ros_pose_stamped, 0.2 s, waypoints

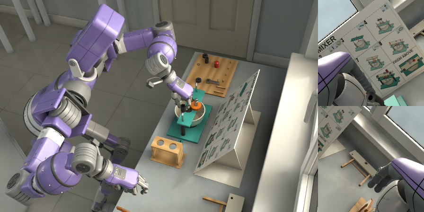R 405 -432 253, 0 0 -100, 100 9 0, 69, tips 15 5 124, 24 89 126, 6 89 126, -10 40 66. L 513 -14 206, 1 1 -100, -98 19 -1, 6, tips 15 -32 124, 16 -60 125, 7 -45 62, -10 -43 56. Base. Camera 696 -943 1287, -20 63 -75, 98 20 -8
right_pose: {position: {x: 0.4051, y: -0.4325, z: 0.2531}, orientation: {x: -0.674, y: -0.739, z: -0.001, w: 0.001}}
right_gripper: {position: 0.0691}
right_thumb: {thumb_x: 0.0150, thumb_y: 0.0045, thumb_z: 0.1244}
right_index: {index_x: 0.0238, index_y: 0.0887, index_z: 0.1258}
right_middle: {middle_x: 0.0061, middle_y: 0.0887, middle_z: 0.1258}
right_ring: {ring_x: -0.0098, ring_y: 0.0400, ring_z: 0.0661}
left_pose: {position: {x: 0.5132, y: -0.0139, z: 0.2058}, orientation: {x: -0.636, y: 0.772, z: 0.000, w: 0.006}}
left_gripper: {position: 0.0060}
left_thumb: {thumb_x: 0.0150, thumb_y: -0.0315, thumb_z: 0.1241}
left_index: {index_x: 0.0155, index_y: -0.0598, index_z: 0.1254}
left_middle: {middle_x: 0.0070, middle_y: -0.0451, middle_z: 0.0622}
left_ring: {ring_x: -0.0099, ring_y: -0.0426, ring_z: 0.0558}
base: {forward: 0.0000, left: 0.0000, turn_left: 0.000}

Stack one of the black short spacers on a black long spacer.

right_pose: {position: {x: 0.4050, y: -0.4323, z: 0.2530}, orientation: {x: -0.674, y: -0.739, z: -0.001, w: 0.001}}
right_thumb: {thumb_x: 0.0150, thumb_y: 0.0042, thumb_z: 0.1244}
right_index: {index_x: 0.0238, index_y: 0.0888, index_z: 0.1257}
right_middle: {middle_x: 0.0061, middle_y: 0.0889, middle_z: 0.1258}
right_ring: {ring_x: -0.0098, ring_y: 0.0400, ring_z: 0.0662}
left_pose: {position: {x: 0.5086, y: -0.0156, z: 0.2033}, orientation: {x: -0.636, y: 0.772, z: 0.004, w: 0.009}}
left_gripper: {position: 0.0000}
left_thumb: {thumb_x: 0.0160, thumb_y: -0.0460, thumb_z: 0.1196}
left_index: {index_x: 0.0175, index_y: -0.0458, index_z: 0.1207}
left_middle: {middle_x: 0.0069, middle_y: -0.0452, middle_z: 0.0621}
left_ring: {ring_x: -0.0099, ring_y: -0.0427, ring_z: 0.0558}
